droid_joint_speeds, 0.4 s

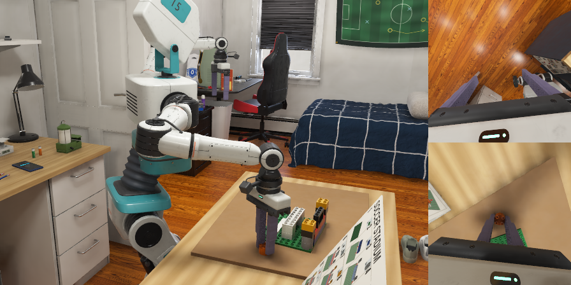R joints 90 128 -98 107 -92 82 -28, 143 -622 32, 0 0 -100, -13 99 0, 30. L joints -34 132 38 79 124 -92 15, 478 402 267, 0 0 -100, 0 -100 0, 128. Torso joints 311. Base. Camera -394 -1460 610, 40 88 -28, 91 -41 1

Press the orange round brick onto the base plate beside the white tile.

[-0.01, 0.01, 0.15, 0.05, 0.04, 0.13, -0.03, 1.00, 0.00, 0.00, 0.00, 0.01, 0.00, 0.01, 0.00, 0.00, 0.003, 0.000, 0.000, 0.000]
